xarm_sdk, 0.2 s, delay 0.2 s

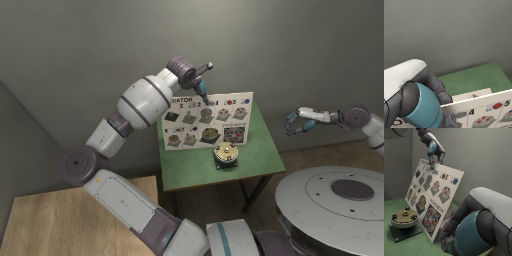R 564 -223 185, -8 50 -86, 75 60 28, 0, tips 20 51 152, 30 65 155, 5 64 154. L 729 131 266, -28 -42 -86, -95 -3 32, 0, tips 22 -48 153, 30 -66 155, 6 -68 154. Base. Camera 45 285 1029, 58 -8 -81, -13 -99 0
right.set_servo_cartesian([564.3, -222.6, 185.1, 162.0, -25.0, 136.7])
right.set_gripper_position(0)
right.move_thumb(20.4, 51.1, 152.4)
right.move_index(30.3, 65.2, 154.9)
right.move_middle(5.5, 63.7, 154.3)
left.set_servo_cartesian([728.9, 130.6, 266.2, 159.7, -22.7, -80.1])
left.set_gripper_position(0)
left.move_thumb(22.0, -47.7, 152.9)
left.move_index(29.8, -65.8, 154.8)
left.move_middle(6.3, -68.0, 153.7)
base.move(0.0, 0.0, 0.0)

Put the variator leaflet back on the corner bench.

right.set_servo_cartesian([564.6, -222.4, 184.9, 162.0, -25.0, 136.7])
right.move_thumb(21.4, 52.8, 152.0)
right.move_index(30.0, 63.2, 154.5)
right.move_middle(6.0, 62.8, 153.7)
left.set_servo_cartesian([769.6, 131.7, 249.9, 150.1, -21.4, -76.7])
left.set_gripper_position(1)
left.move_thumb(24.2, -57.8, 149.9)
left.move_index(29.8, -58.6, 151.9)
left.move_middle(6.5, -64.7, 152.2)
base.move(0.0, 0.2, 0.0)
